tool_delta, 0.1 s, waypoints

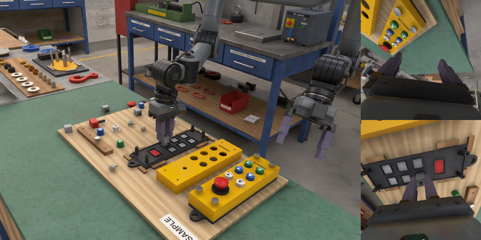R -25 506 847, 0 100 -1, -75 -1 -66, 23. L 327 418 671, -31 85 -43, 95 24 -21, 94. Base. Camera 565, 2 47 88, 100 -5 0

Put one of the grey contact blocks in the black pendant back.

R502499500500500500477 L500500500500500500500 B500500500
